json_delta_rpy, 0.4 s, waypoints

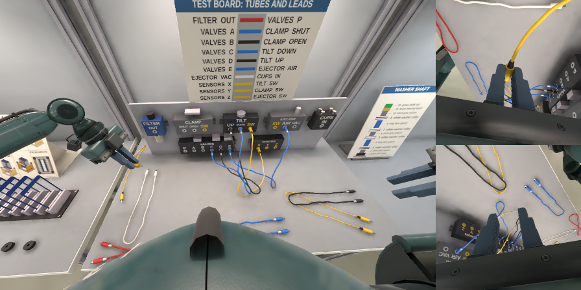R 261 -436 281, 19 34 -92, -88 47 -1, 28. L 422 264 208, -7 -41 -91, 98 -19 1, 11. Base. Head -3 45. Camera 110 -4 591, 71 -4 -71, -5 -100 0

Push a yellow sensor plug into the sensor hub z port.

{"right": {"position": {"x": 0.1, "y": -0.2, "z": -0.4}}, "left": {"position": {"x": 1.6, "y": -69.3, "z": 31.9}, "rotation": {"roll": -0.7, "pitch": 0.7, "yaw": 40.2}, "grip": 0.00}, "base": {"forward": 0.1, "left": 0.0, "turn_left": 0.0}, "head": {"pan": -0.1, "tilt": 0.0}}
